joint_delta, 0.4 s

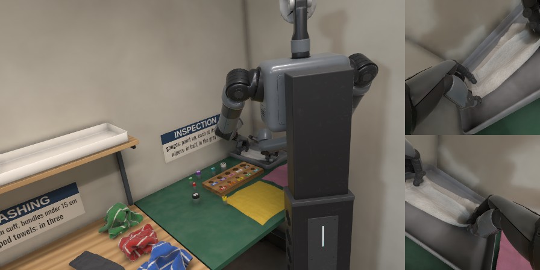R joints 24 1 -64 65 -17 -80 122, 514 39 21, 15 14 -98, 70 -72 1, 0, tips 16 38 124, 24 53 125, 6 45 63, -14 43 56. L joints 31 17 -22 55 54 -43 -53, 664 170 23, 15 3 -99, -61 79 -8, 19, tips 17 -22 124, 26 -71 125, 6 -43 75, -13 -40 67. Torso joints 788. Base. Camera -1007 341 770, 94 4 -34, -1 -99 -13

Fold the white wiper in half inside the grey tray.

R501499500497501501500500t501509497i499491497m500500500r500500500 L503498500491505503493495t500497500i499506500m500500499r500500500 B500500500
